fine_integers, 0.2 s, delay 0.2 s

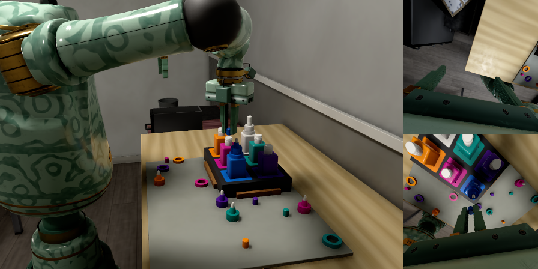R 455 -107 185, 0 0 -100, 72 -69 0, 13. L 367 458 254, 1 0 -100, 0 -100 0, 110. Base. Camera 196 -868 449, 22 92 -33, 97 -24 -2
45453,-10700,18520,28882,12311,-93,1297,36658,45794,25358,31398,3,121,11000,0,0,0

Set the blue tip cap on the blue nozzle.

47876,-9930,18695,27427,15185,65,0,36648,45806,25375,31391,4,116,11000,0,3,0
